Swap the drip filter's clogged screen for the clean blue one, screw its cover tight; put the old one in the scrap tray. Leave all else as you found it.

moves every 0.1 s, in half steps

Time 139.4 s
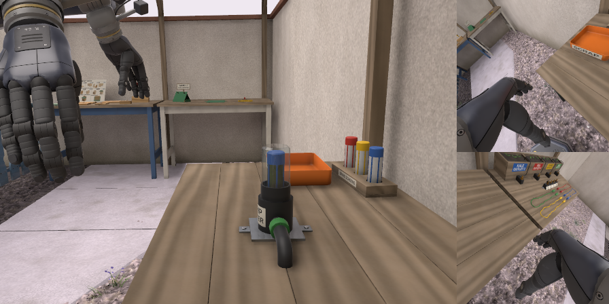C512 R459522351508599513532510406096t515488623i521606624m504606625r487607622l472604602e390469314 L444512477508599488477490403096t515512623i521394624m504394625r487393622l472396602e414447530

R498498500 L498498500
hold
Re502506502 Le500506500
Re502510500 Le498510500
Re504512500 Le496512500
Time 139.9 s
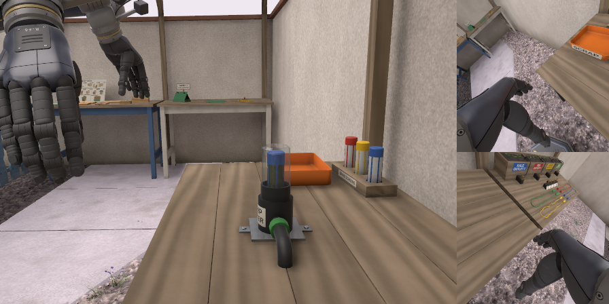C512 R458522351508599513532510406096t515488623i521606624m504606625r487607622l472604602e390470314 L444512477508599488477490403096t515512623i521394624m504394625r487393622l472396602e414448530

R498498500
hold
hold
hold
hold
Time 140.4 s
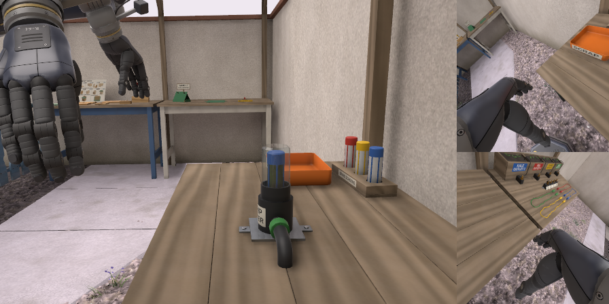C512 R459522351508599513532510406096t515488623i521606624m504606625r487607622l472604602e391471314 L444512477508599488477490403096t515512623i521394624m504394625r487393622l472396602e414449530

hold
L498502498498500500500
L496506496494498500500
L495510492490494499500
L495514488486492499500e496506504
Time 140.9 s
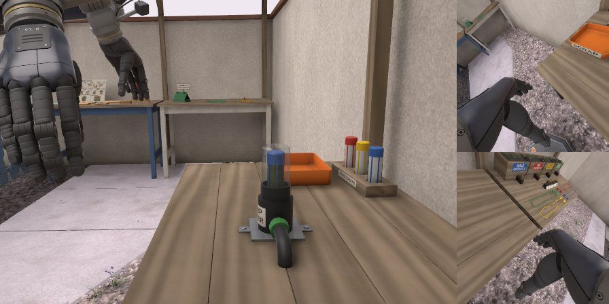C512 R459522351508599513532510406096t515488623i521606624m504606625r487607622l472604602e391471314 L444513476508598484479486403096t515512623i521394624m504394625r487393622l472396602e413451531

L495518484482490501500e494504506
L495520480476486502500e491506511
L492524472470482502500e489508513
L492526468466478500500e487514515
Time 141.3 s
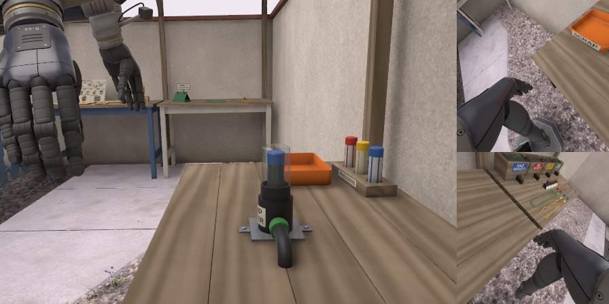C512 R459522351508599513532510406096t515488623i521606624m504606625r487607622l472604602e391471314 L443518471510594468489469406096t515512623i521394624m504394625r487393622l472396602e411452533

L492524464462474502500e483520521
L493520458456470503500e481520519
L495516454452466505500e477514522
L497512452450460507500e477518522
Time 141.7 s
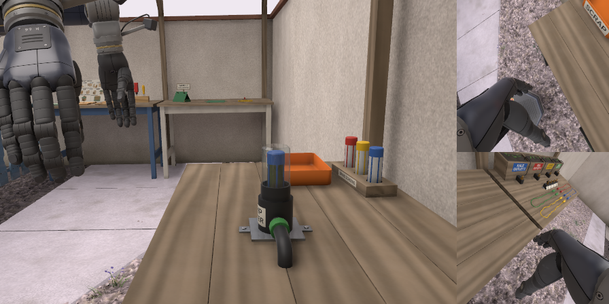C512 R459522351508599513532510406096t515488623i521606624m504606625r487607622l472604602e391471314 L442522460518580443510441420096t515512623i521394624m504394625r487393622l472396602e407455537

L501506450446454508500e473522524
L507496449443450510500e470524526
L513486451441446512500e470526524
L521476457437442514500e466524524
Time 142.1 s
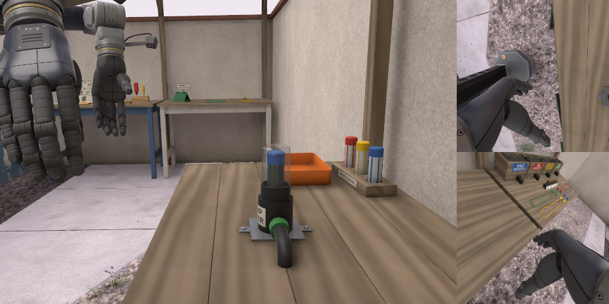C512 R459522351508599513532510406096t515488623i521606624m504606625r487607622l472604602e391471314 L444522450535557426535419454096t515512623i521394624m504394625r487393622l472396602e401460542

L528468464433438516500e463528522
L536458472431436521500e463528522
L541446477427434525500e463530520
L543432483422436527500e465530516
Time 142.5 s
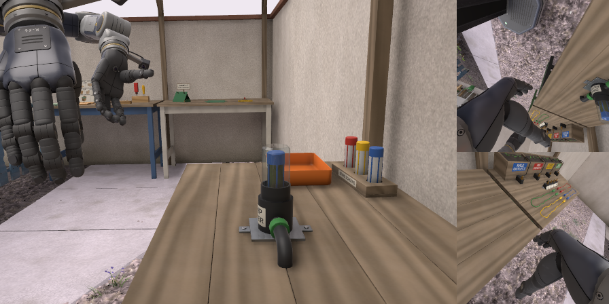C512 R459522351508599513532510406096t515488623i521606624m504606625r487607622l472604602e391472314 L454511442569524432555422529096t515512623i521394624m504394625r487393622l472396602e393466547

L543420487416438530500e469528514
L544412493410440536500e476534508
L544410503406442540500e484532503
L545416517407442544500
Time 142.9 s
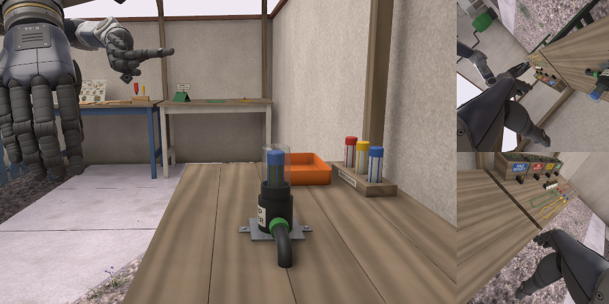C512 R459522351508599513532510406096t515488623i521606624m504606625r487607622l472604602e391471314 L465492442591509460541477588096t515512623i521394624m504394625r487393622l472396602e388470549

L549430537409442548500
L550444555411442550500
L546460567411442550500
L541472573411444550500
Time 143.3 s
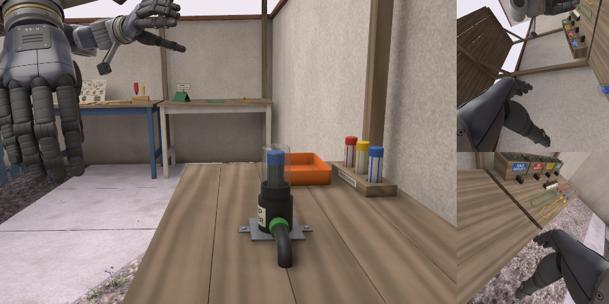C512 R459522351508599513532510406096t515488623i521606624m504606625r487607622l472604602e391471314 L477481454595530490494548588096t515512623i521394624m504394625r487393622l472396602e386475549

L533482578413446548500e500522496
L523494579417448546500e502512496
L513506575419448541500e504516494
L503518570422448539500e506516494
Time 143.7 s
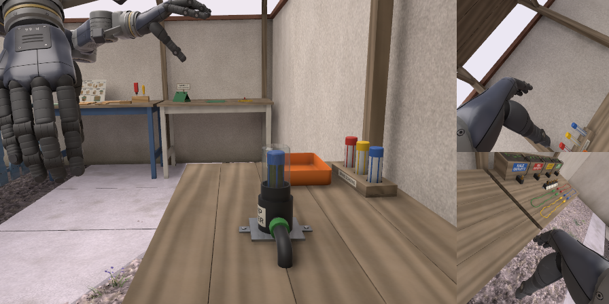C512 R459522351508599513532510406096t515488623i521606624m504606625r487607622l472604602e391471314 L482481471581559497445577532096t515512623i521394624m504394625r487393622l472396602e385480549

L492526565428450539500e504514496
L484532557434452536500e504516496
L475536550442454534500e506512496
L469538542448456531500e506508496
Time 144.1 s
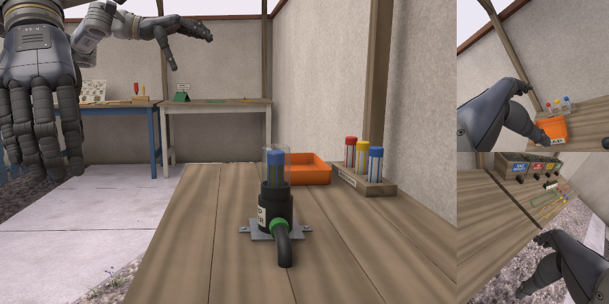C512 R459522351508599513532510406096t515488623i521606624m504606625r487607622l472604602e391471314 L479489484564576489425559471096t515512623i521394624m504394625r487393622l472396602e385483548

L466538536454458531500e508506495
L462538531460462529500e506504496
L460534525466464526500e504504500
L461530521472468524500e506506496
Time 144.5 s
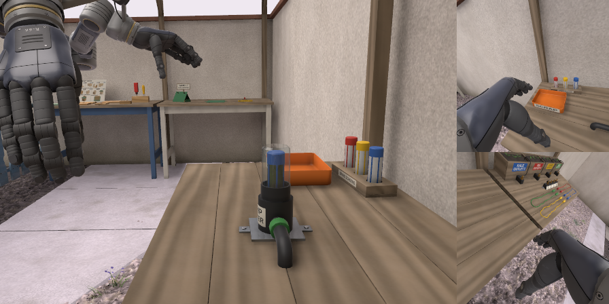C512 R459522351508599513532510406096t515488623i521606624m504606625r487607622l472604602e391471314 L471498491551583480430528434096t515512623i521394624m504394625r487393622l472396602e385485548

L463526516475472520500e504506496
L465522512481476517500e504504498
L469516510485478515500e506502498
L474512508489484513500e504502498
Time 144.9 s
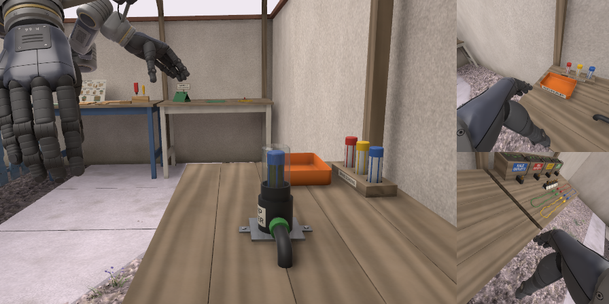C512 R459522351508599513532510406096t515488623i521606624m504606625r487607622l472604602e391471314 L463503494544586476442507419096t515512623i521394624m504394625r487393622l472396602e385486547

L478510505493488511500e504502498
L484506505494492506500e502502498
L492502501496496504500
L496500500
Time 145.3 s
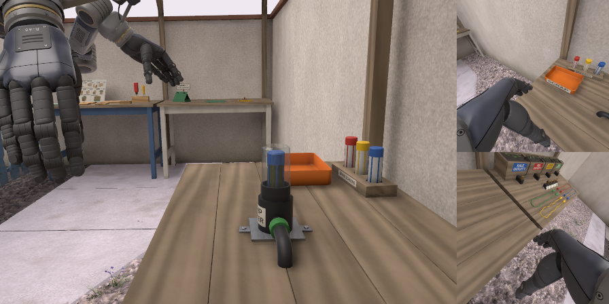C512 R459522351508599513532510406096t515488623i521606624m504606625r487607622l472604602e391471314 L460505495541587474447500415096t515512623i521394624m504394625r487393622l472396602e385487547

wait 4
L496498500
hold
L496498498
hold
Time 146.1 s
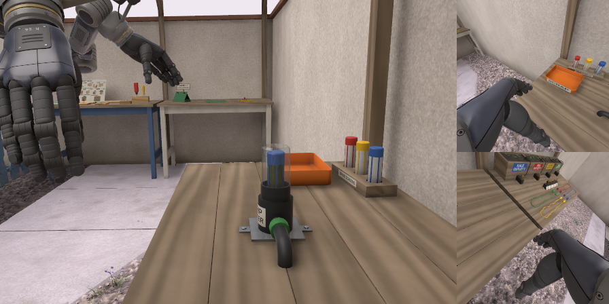C512 R459522351508599513532510406096t515488623i521606624m504606625r487607622l472604602e391471314 L460505495541588474447500415096t515512623i521394624m504394625r487393622l472396602e385486547

hold
R493488520498498500500t500501501i500499501m500498500r500498500l500499501
R487476545496496500500t500510501i500490501m500490500r500490500l500493504
R485466571496494502500t500512501i500487501m500488500r500488500l500492504e544452531
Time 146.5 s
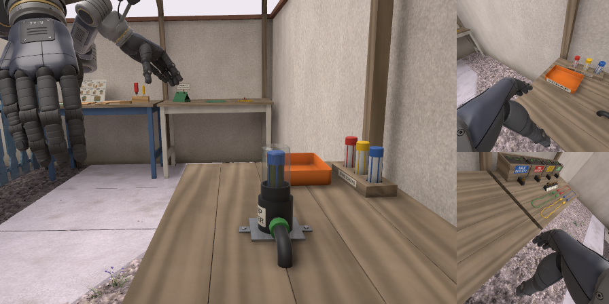C512 R457519357507599512534509406089t515495624i521598625m504600625r487600622l472600605e393471316 L460505494541588474447500415096t515512623i521394624m504394625r487393622l472396602e385486547

R482464587494492504500t500507501i500494500m500489500r500489500l501492504e553418545
R480468597492492503500t500505500i500496500m500495500r500495500l500498501e556410558
R478478600494492502500t500504500i500499500m500501500r500498500l500497501e553412573
R476490600494492504500t500511501i500494501m500499500e549426581
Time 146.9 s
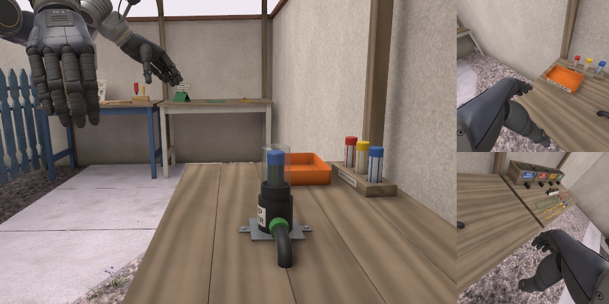C512 R453513378504600507539505408076t515502624i521592625m504594625r488592622l472594607e405452328 L460505495541588474447500415096t515512623i521394624m504394625r487393622l472396602e385486547

R478496600494494504500t500503500i500498500m500498500e550458587
R479502602496494502500t500498500m500498500l500499501e546472595
R478504600496492502500i500502499l500501500e540484596
R478504598494492502500i500501500l501500500e534494594
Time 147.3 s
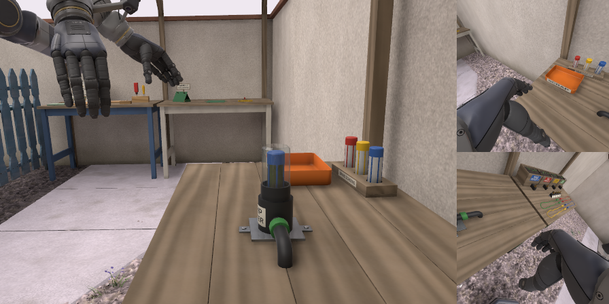C512 R449514400502600503544502410073t515503625i521591625m504592625r488592622l472594608e415444348 L460505495541588474447500415096t515512623i521394624m504394625r487393622l472396602e385486547

R478504594494494504500e526490596
R481502577496494502500e515488581
R486502555e510498555
R492502527500498500500l499500500
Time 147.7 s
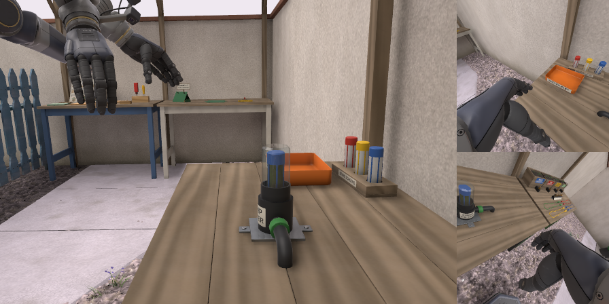C512 R446515415500600500547500411074t515502625i521591626m504592625r488592622l473593608e419443366 L460505495541588474447500415096t515512623i521394624m504394625r487393622l472396602e385486547

hold
hold
hold
hold
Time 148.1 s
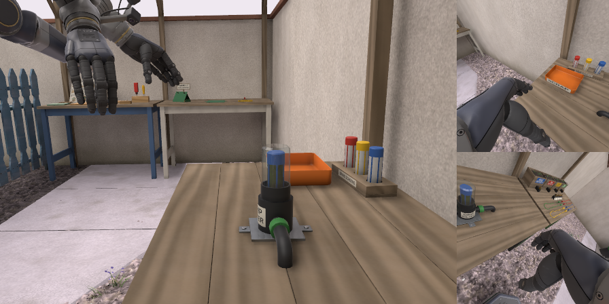C512 R446515416500600500547500412074t515502625i521591626m504592625r488592622l472593608e419443367 L460505495541588474447500415096t515512623i521394624m504394625r487393622l472396602e385486547

hold
R496498498
hold
R496498496
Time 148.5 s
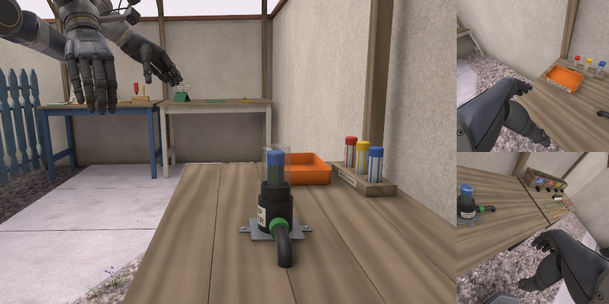C512 R446515416500600500547500412074t515502625i521591626m504592625r488592622l472593608e419443367 L460505495541588474447500415096t515512623i521394624m504394625r487393622l472396602e385486547

hold
hold
hold
B500496505
B501487519
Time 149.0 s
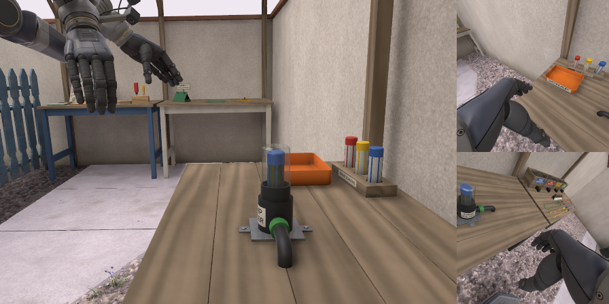C512 R445515416500600500547500412074t515502625i521591626m504592625r488592622l472593608e419443367 L459505495541588474447499415096t515512623i521394624m504394625r487393622l472396602e384486547

B502477534
B503472540
B502477532
R498498496 L498498496 B501489516
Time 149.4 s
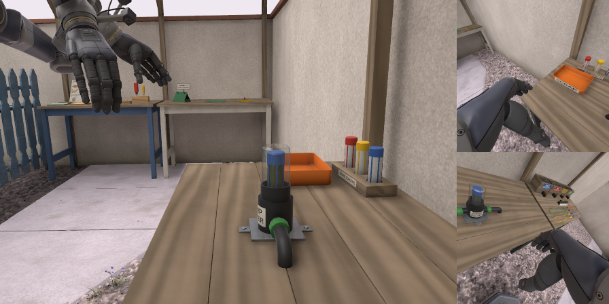C512 R446515416500600500556500417074t515502625i521591626m504592625r488592622l472593608e425443365 L452504496543588479456500410096t515512623i521394624m504394625r487393622l472396602e372486541

B504498503
B511502499
B520502499
B528501500
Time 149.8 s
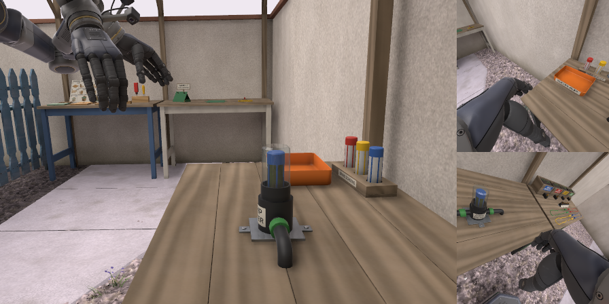C512 R450514418501600500557499418074t515502625i521591626m504592625r488592622l472593608e430443366 L455505498544587479457499410096t515512623i521394624m504394625r487393622l472396602e376486541

B536499500
B542499500
B546499500
B549500500
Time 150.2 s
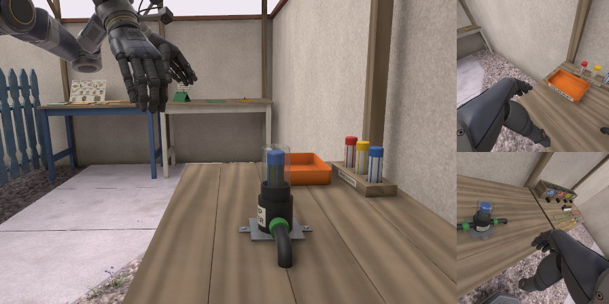C512 R469515416500600500556500417074t515502625i521591626m504592625r488592622l472593608e448443365 L474505496543588479457500410096t515512623i521394624m504394625r487393622l472396602e394486541

B552500500
B554501500
B555500500
B554500500
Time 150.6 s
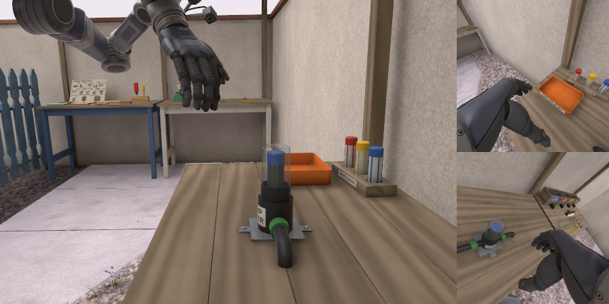C512 R491515418500600500557500418074t515502625i521591626m504592625r488592622l472593608e471443366 L497505498544587479457499410096t515512623i521394624m504394625r487393622l472396602e417486541

B551500500
B547500500
B542500500
B536500500
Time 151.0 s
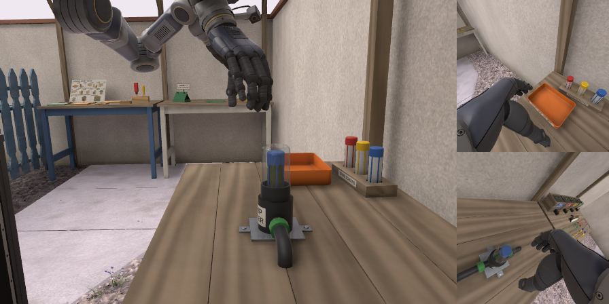C512 R513515417500600500556500417074t515502625i521591626m504592625r488592622l472593608e492443365 L518505497543588479457500410096t515512623i521394624m504394625r487393622l472396602e437486541

B529500500
B522500500
B514500500
R496498496500500500500 B506500500
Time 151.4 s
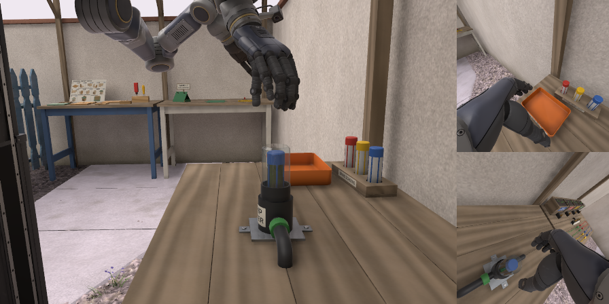C512 R523515417500600500557500417074t515502625i521591626m504592625r488592622l472593608e502443365 L528505497543588479457500410096t515512623i521394624m504394625r487393622l472396602e447486541

hold
R494498498
hold
hold
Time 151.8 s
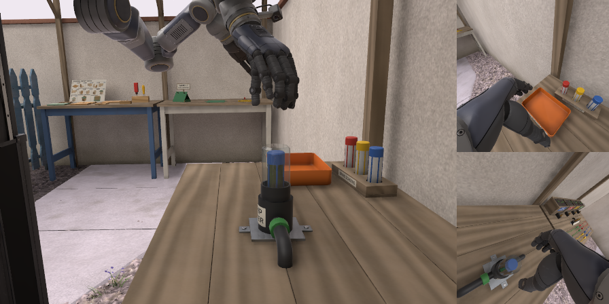C512 R522514417500600500557500418074t515502625i521591626m504592625r488592622l472593608e502443365 L527505497544587479457500410096t515512623i521394624m504394625r487393622l472396602e448486541

hold
R504520498500504500500t500503500i500496500m500495500r500495500l501496501
R502542500500506500500
R502556500500510500500t500503500
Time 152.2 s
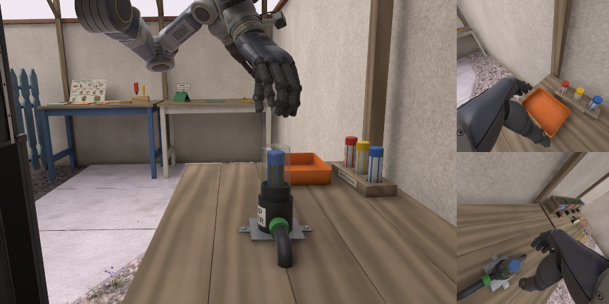C512 R524518417500600500555500416070t515504625i521589626m504589625r488589622l473590608e503446366 L528505497543588479457500410096t515512623i521394624m504394625r487393622l472396602e448486541

R504560500500510500500t500502500m500499500e507536516
R504556500500510500500t500509500i500495500m500498500e505532516
R502548498500508500500t500501500i500499500m500499500e505532512 L498498498
R498542496502508500500t500507500i500496500m500498500e503526512
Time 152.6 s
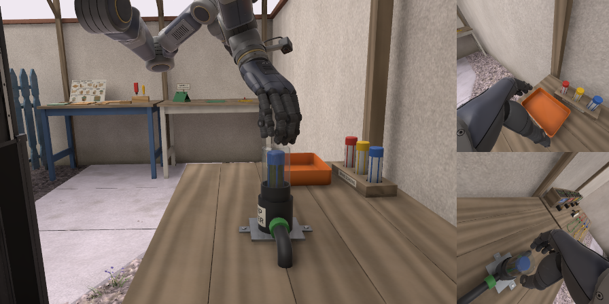C512 R525531417499600500548500412060t515510625i521585626m504586625r488588622l473589609e505454370 L528505497544588479457500410096t515512623i521394624m504394625r487393622l472396602e448486541

R498540498502508498500t500497500i500502500m500501500e503526510
R498536498500508498500e503528508
R498532498500506500500e501520512
R498520498e500512506
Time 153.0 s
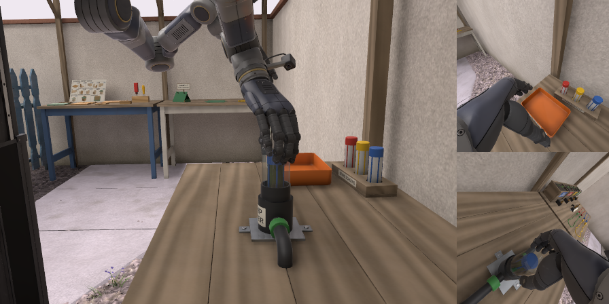C512 R525540417500600500543500410064t515508625i521586626m504587625r488588622l473589609e505459372 L528505497544588479457500410096t515512623i521394624m504394625r487393622l472396602e448486541

R498504498
hold
hold
hold
hold
